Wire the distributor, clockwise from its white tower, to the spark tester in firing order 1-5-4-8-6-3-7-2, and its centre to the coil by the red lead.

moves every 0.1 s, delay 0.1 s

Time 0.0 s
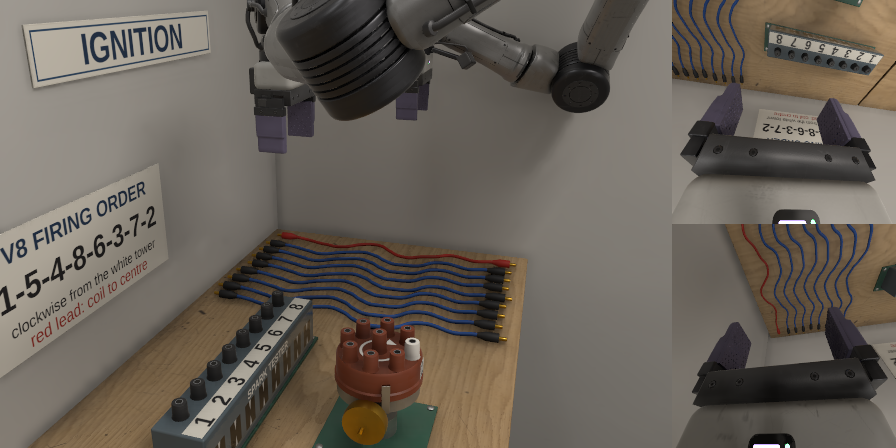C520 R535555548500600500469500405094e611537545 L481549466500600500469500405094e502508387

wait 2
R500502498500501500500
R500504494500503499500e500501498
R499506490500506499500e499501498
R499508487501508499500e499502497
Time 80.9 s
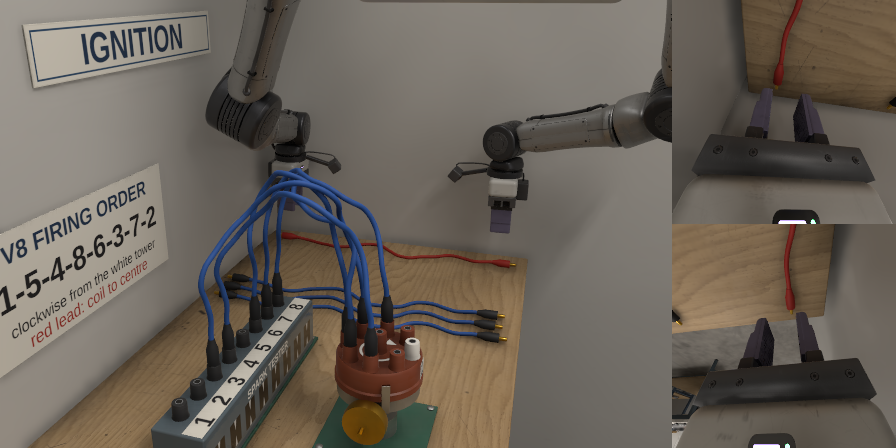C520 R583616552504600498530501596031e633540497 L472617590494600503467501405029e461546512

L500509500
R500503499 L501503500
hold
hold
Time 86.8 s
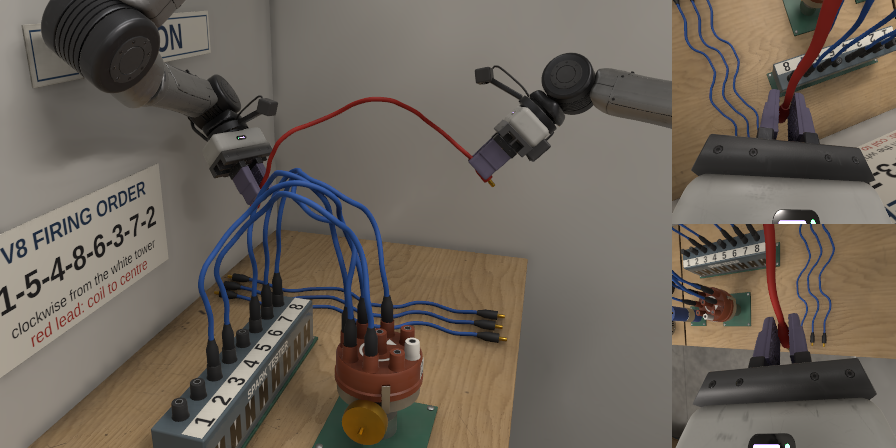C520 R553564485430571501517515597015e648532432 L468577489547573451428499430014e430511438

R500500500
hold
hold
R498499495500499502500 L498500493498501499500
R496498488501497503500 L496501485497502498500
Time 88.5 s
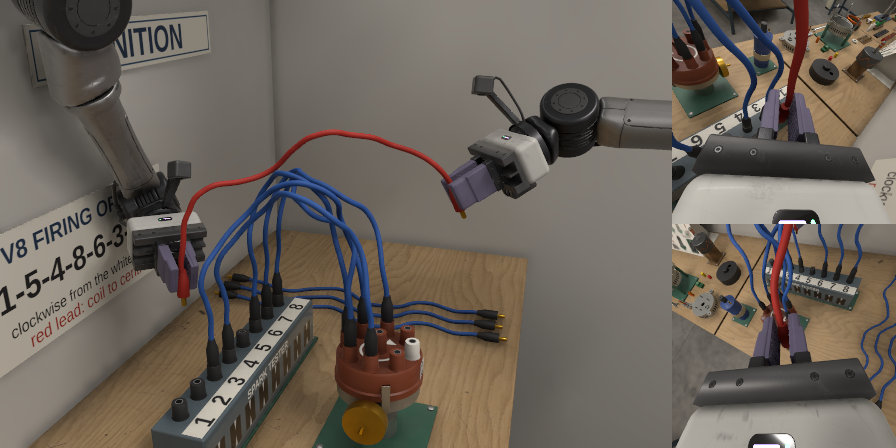C520 R535560439415546473473507596015e649528420 L450584424545524414412495453014e427499429

R490504471497495510500 L507504438490499490500
R492507474497497511500 L516503440492497490500
R495510479496500511500 L528502444494493490500
R496513483496502510500 L539501449495490491500
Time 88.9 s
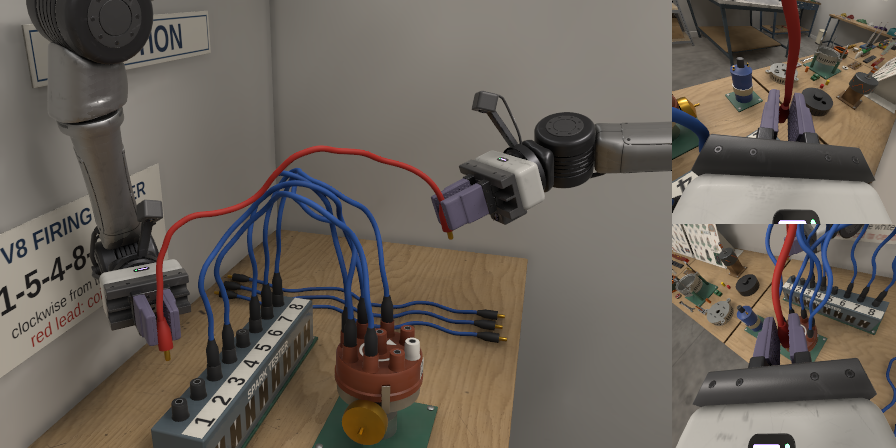C520 R530562426412532465466506594015e648529421 L452585397548503412412501452014e434503425

R495516488497506508500 L548500457496486494500
R493519491498510506500e493502497 L553501465496482496500
R489521493500513504500 L553501473497481499500
R487522497502515502500 L551501481498481501500
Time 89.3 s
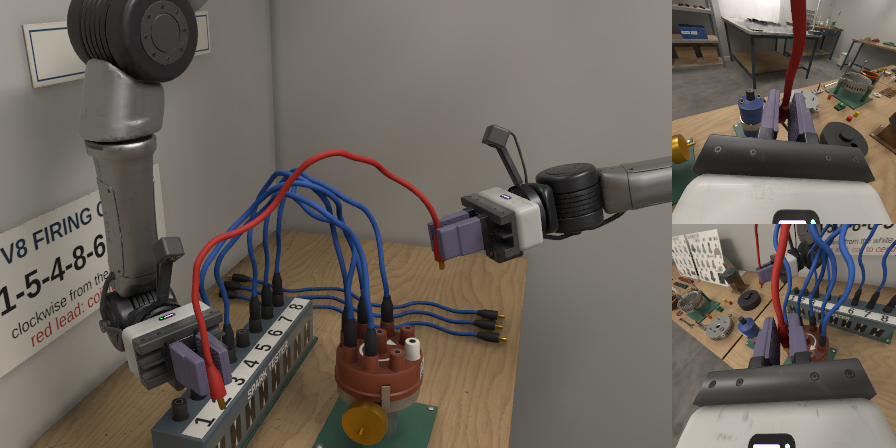C520 R527569420406519472473507596015e646530422 L472585377565491425425506434014e448508418

R483524499503516502500 L547501484499484504500
R480525501504515503500 L544501486501487507500
R476523503503513505500 L536502488504492510500
R474521505502510506500 L527504490505496511500
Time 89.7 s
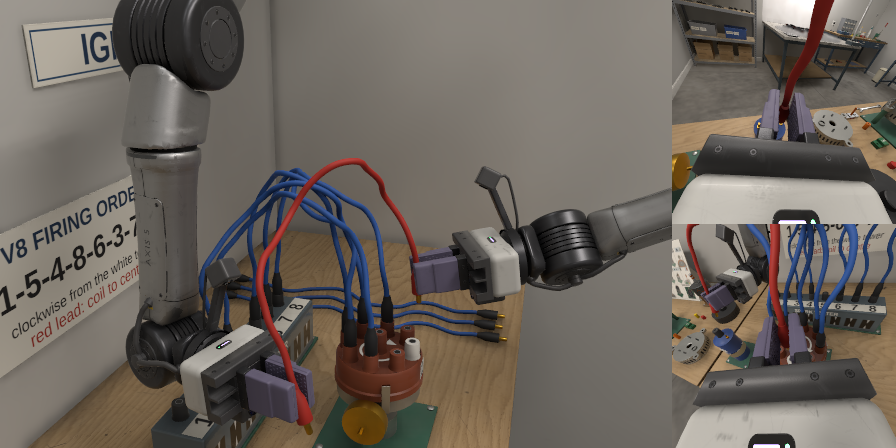C520 R520580419401515495495503600015e633529406 L493586369582495443443501418014e461508411

R478515505502506504500 L516505494504499508500
R485508504501503502500 L508504498503500505500
R493503502 L503503500
hold
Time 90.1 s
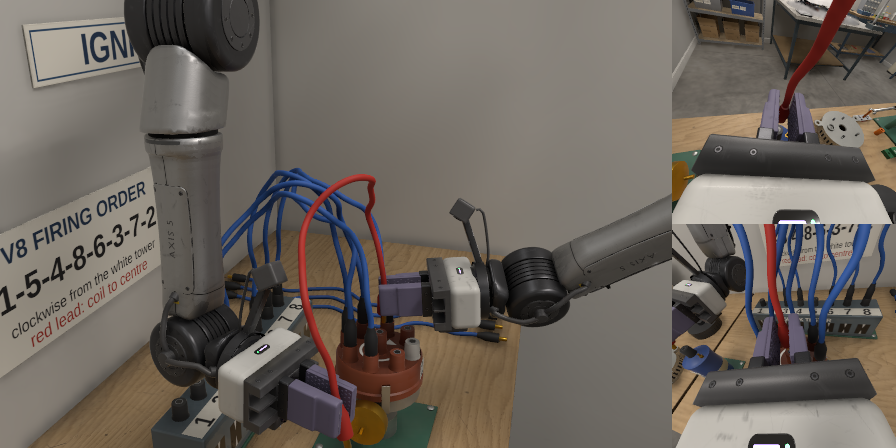C520 R511586421401509505505501600015e617529400 L501588366584508446446500416014e465504406

hold
hold
hold
L499500500501496503500
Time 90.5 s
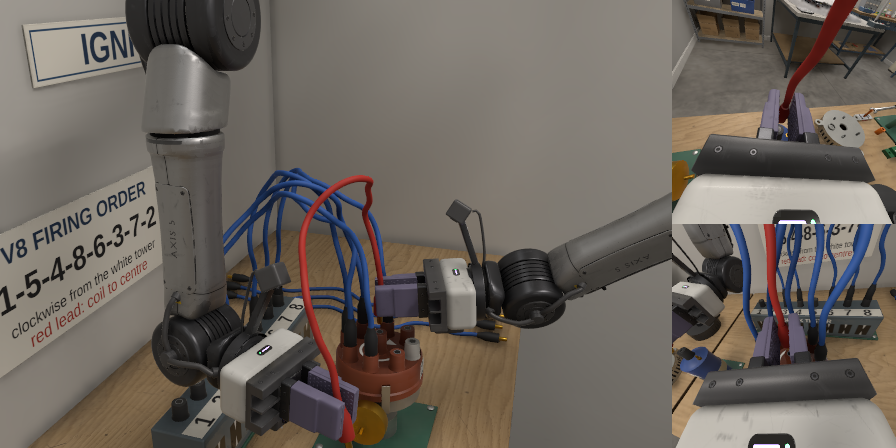C520 R511586421401509505505501600015e616529401 L501588366584509446446500416014e465504406

L500500500503491505500
L500499499503488507500
L500500500503487508500
L500500501504487508500
